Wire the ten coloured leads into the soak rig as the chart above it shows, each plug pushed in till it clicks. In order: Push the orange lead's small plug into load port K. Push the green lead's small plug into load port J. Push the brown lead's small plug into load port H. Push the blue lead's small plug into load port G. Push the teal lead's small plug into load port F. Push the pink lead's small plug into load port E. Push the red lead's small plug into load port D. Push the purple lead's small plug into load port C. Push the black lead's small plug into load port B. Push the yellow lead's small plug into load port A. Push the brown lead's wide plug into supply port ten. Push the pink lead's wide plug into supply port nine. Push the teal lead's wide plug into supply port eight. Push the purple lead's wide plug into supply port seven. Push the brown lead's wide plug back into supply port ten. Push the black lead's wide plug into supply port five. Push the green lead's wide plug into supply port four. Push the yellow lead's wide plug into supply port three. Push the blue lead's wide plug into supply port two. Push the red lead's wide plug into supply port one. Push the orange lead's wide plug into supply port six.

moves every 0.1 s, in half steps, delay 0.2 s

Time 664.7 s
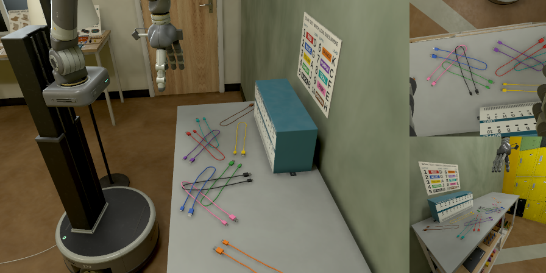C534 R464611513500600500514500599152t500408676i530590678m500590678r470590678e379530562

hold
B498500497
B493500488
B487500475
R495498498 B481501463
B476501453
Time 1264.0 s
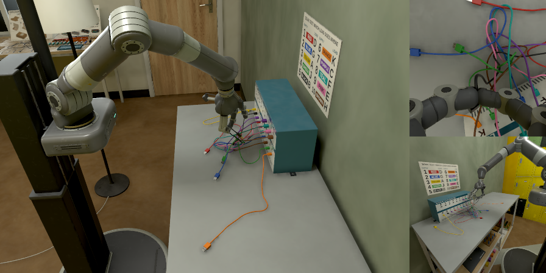C534 R519680530509598516548481586000t500489658i530595676m500507661r470595676e450559464

R497512468499538496500e486482509
R499514465497538497500e489482515
R499516465497536497500e492482520
R499516465495536497500e495484524
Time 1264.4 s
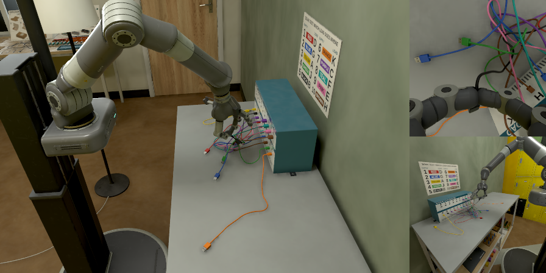C534 R518682522517598512570479568000t500489658i530595676m500507661r470595676e446554465

R500520463496536499500e500488527
R501522465496536499500e506492529
R503526465492536502500e513500530
R505532464492536502500e518508529
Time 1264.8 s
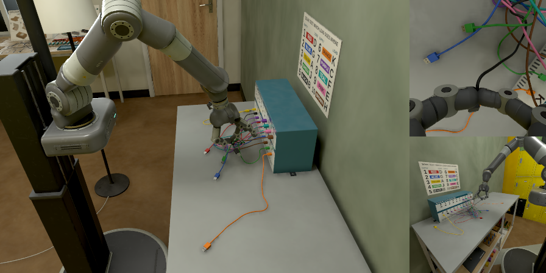C534 R518687514520598505586480546000t500489658i530595676m500507661r470595676e445551470

R505538464491536504500e524516526
R505542464490534508500
R507544466492530510500
R506542472492524510500
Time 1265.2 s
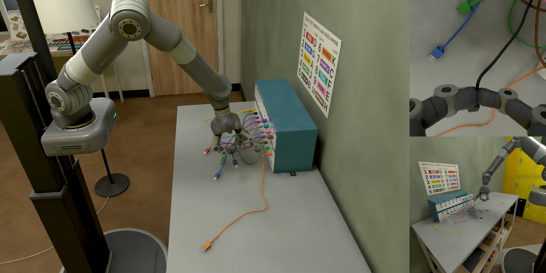C534 R519693507518598495596483524000t500489658i530595676m500507661r470595676e449553476

R504532481493516508500
R500518490497508505500
R496508493
hold
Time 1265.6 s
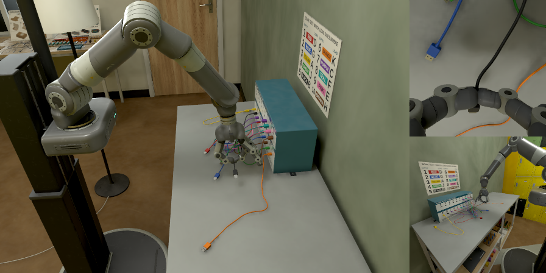C534 R520702501511599487599490507000t500489658i530602672m500507661r470595676e455559478

hold
hold
R491496508498494492500
R483488518500486482500
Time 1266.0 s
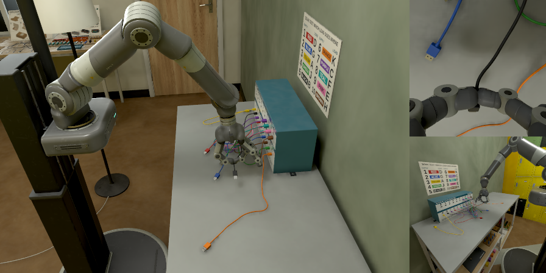C534 R520702501511599487599490507000t500489658i530602672m500507661r470595676e456560478

R478480523501484475500
R482476520502486473500
R486480513503492477500e470462543
R487486507502498483500e479476527
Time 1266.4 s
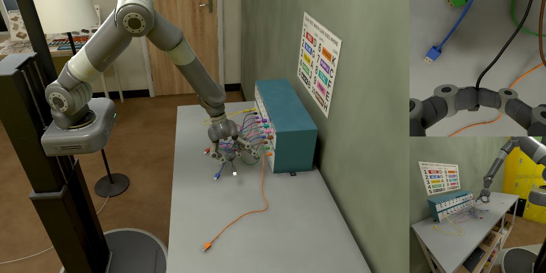C534 R518699504527596489595475517000t500489658i530595676m500507661r470595676e451553484

R488490503503500487500e485484514
R490490502503500487500e486488503
R485490497501506484500e490494482
R480488494502512479500e493500459
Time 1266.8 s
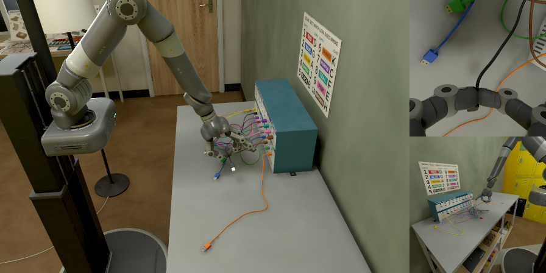C534 R515696506540592492591462518000t500489658i530595676m500507661r470595676e445546491

R487488495502512481500e495502458
R495494497502506491500e499504478
hold
R500500502500500500500
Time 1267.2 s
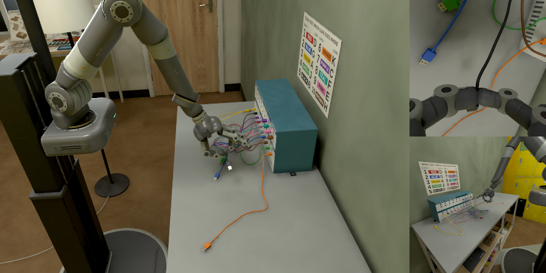C534 R512693505550586490586451511000t500489658i530595676m500507661r470595676e444545485

hold
hold
hold
R508516488502512508500
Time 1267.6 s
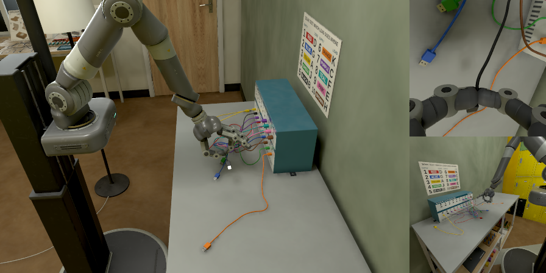C534 R512693505550586490586451511000t500489658i530595676m500507661r470595676e444545484

R515530476503526516500
R522538477507526521500e530530498
R520542479507524523500e534542466
R518552480509520525500e541556452
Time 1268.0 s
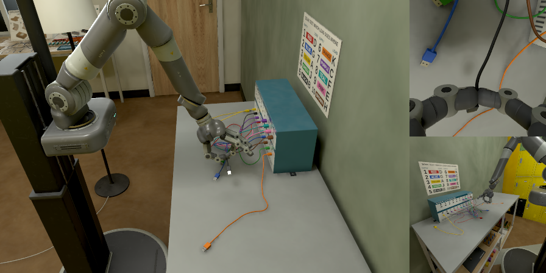C534 R514698502542590486590457499000t500489658i530595676m500507661r470595676e446547486

R519562486512514526500e546570447
R515564495511510524500e542574448
R511558502511506520500
R507546505509502514500
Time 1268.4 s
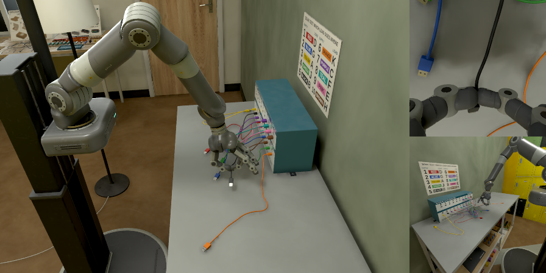C534 R518711498522597489596476484000t500489658i530595676m500507661r470595676e455560477

R505536505506500511500
R503520503503500505500
R500506502
hold
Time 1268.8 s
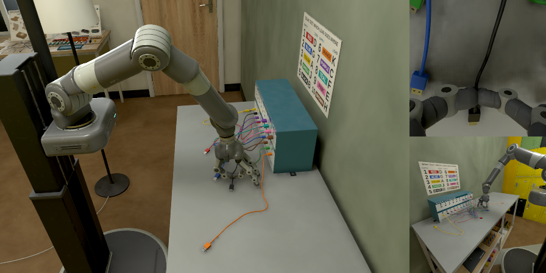C534 R520720499511599494597488481000t500489658i530595676m500507661r470595676e462573469

hold
hold
R500502500
R500504500
